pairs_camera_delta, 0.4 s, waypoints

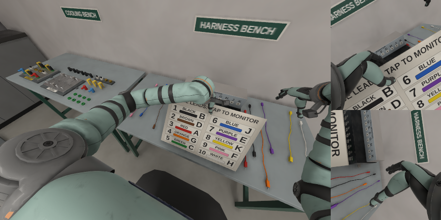R 485 -17 433, 41 55 72, -11 -76 64, 81, tips 13 -10 103, 18 89 104, 3 90 105. L 218 -5 517, 33 71 62, -41 70 -59, 30, tips 13 -17 104, 18 -60 105, 4 -61 105. Base. Head 25 48. Camera 636, -1 -65 -76

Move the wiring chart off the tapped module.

R: position x=+0 y=+0 z=+0 rotation rx=+0.0 ry=+0.1 rz=-0.1 thumb thumb_x=+0 thumb_y=+0 thumb_z=+0 index index_x=+0 index_y=+0 index_z=+0 | L: position x=+0 y=+0 z=+0 rotation rx=-0.1 ry=+0.4 rz=+0.2 grip=-11 thumb thumb_x=+0 thumb_y=-4 thumb_z=+0 index index_x=+0 index_y=+7 index_z=+0 middle middle_x=+0 middle_y=+7 middle_z=+0 | base forward=+0 left=+0 turn_left=+0.0
